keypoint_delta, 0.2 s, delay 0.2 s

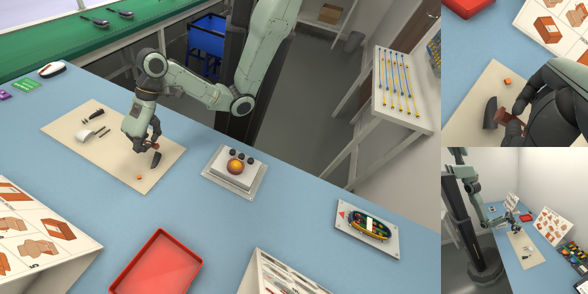R -176 553 453, 11 99 10, -51 15 -85, 3, tips 23 40 129, 25 70 131, 8 54 78, -13 50 69. Base. Camera 621, 9 76 64, 99 -11 0

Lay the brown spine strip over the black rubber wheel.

R576498426500498506504498514t501505498i501496498m500500500r500500501 B500500500
